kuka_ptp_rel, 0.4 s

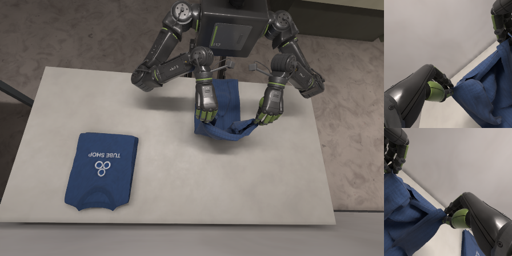R joints 68 31 -42 127 37 -103 51, 489 -100 1094, 34 7 -94, 92 17 35, 0, tips 14 38 126, 22 53 126, 3 53 127, -13 47 122, -28 49 109. L joints 73 33 -48 125 41 -101 55, 491 100 1094, 33 -5 -94, -93 16 -33, 0, tips 14 -39 125, 21 -53 126, 4 -53 126, -13 -47 122, -27 -49 110. Torso joints 385. Base. Camera 746 -228 1740, -31 9 -95, -1 100 10

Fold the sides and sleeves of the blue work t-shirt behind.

R: PTP_REL {A1 -0.03, A2 0.11, A3 0.23, A4 1.17, A5 0.31, A6 -0.93, A7 0.56}
L: PTP_REL {A1 0.01, A2 0.09, A3 0.18, A4 0.99, A5 0.27, A6 -0.78, A7 0.54}
SET_base({forward 6.7, left 0.0, turn_left 0.00})
